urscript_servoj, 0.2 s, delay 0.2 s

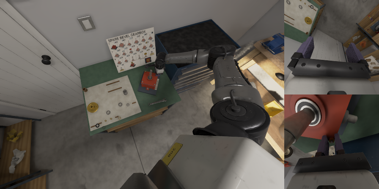R joints 47 68 -77 91 -107 64 -28, 445 -473 929, 0 0 -100, 81 -59 0, 20. L joints -23 135 28 92 130 -87 21, 487 395 1433, 0 0 -100, 0 100 0, 94. Torso joints 583. Base. Head -45 68. Camera 200 -40 1627, 26 -26 -93, -71 -71 0
servoj([0.8273, 1.1809, -1.3358, 1.5878, -1.8708, 1.1220, -0.4970]) # right
rq_move(201) # right
servoj([-0.4035, 2.3550, 0.4945, 1.6007, 2.2771, -1.5145, 0.3652]) # left
rq_move(0) # left
set_torso([0.583])
set_base([0.000, 0.000, 0.0000])
set_head([-0.7842, 1.1874])

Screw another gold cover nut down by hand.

servoj([0.8268, 1.1809, -1.3352, 1.5877, -1.8707, 1.1223, -0.4957]) # right
rq_move(236) # right
set_base([0.000, 0.000, 0.0003])
